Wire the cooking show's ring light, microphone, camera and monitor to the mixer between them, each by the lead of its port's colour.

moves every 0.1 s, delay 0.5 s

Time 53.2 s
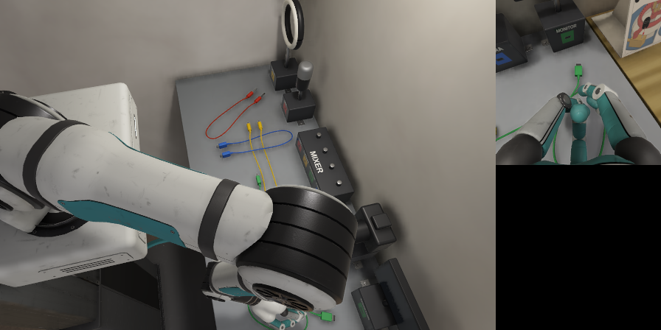C559 R530715277573567485436560453023t500516625i512497647m513518646r513484592l479493647e510575276

R523517495
R513518497
R506515498
R501512499
R500509500
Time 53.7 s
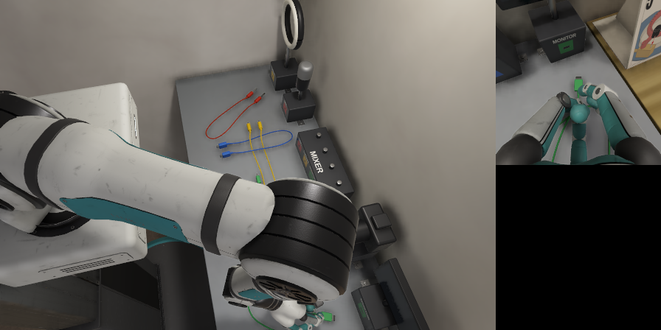C559 R542718274573567486435560453023t500516625i512497647m513518646r513483591l479493647e510575278

hold
hold
hold
Ri506498499m492490498l512504498
Rm487483488l521507488
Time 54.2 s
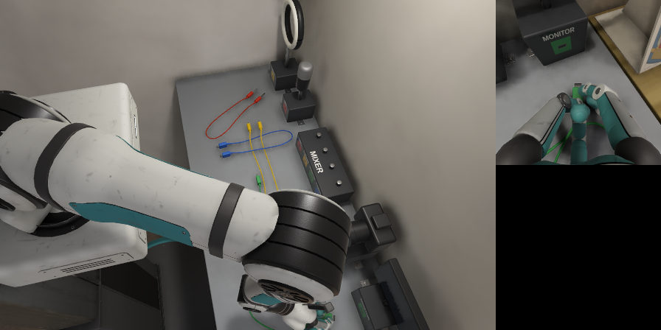C559 R548727273572567486435560453024t500516625i512497647m513518646r513484592l479493647e511582279

Ri505498500m487483487l520507487
Rm487483487l520508487
Rm485485486l518512486
Rm483487486l517515486
hold
hold
